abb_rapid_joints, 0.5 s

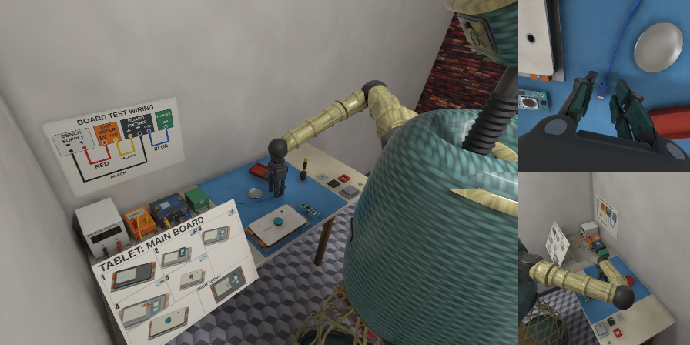R joints 68 89 84 127 72 71 -2, 454 -483 46, -4 -3 -100, 69 -72 -1, 34. Torso joints 759. Base. Camera 327 486 853, 18 -79 -59, -97 -25 4
MoveAbsJ [67.8,89.0,84.1,127.0,72.0,71.3,-2.4], vmax, fine, tool0;
g_MoveTo 33.8;
Set_torso [759.5];
Set_base [0.0,0.0,0.0];

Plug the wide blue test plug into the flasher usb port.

MoveAbsJ [67.4,88.4,83.4,126.4,71.4,70.5,-2.1], vmax, fine, tool0;
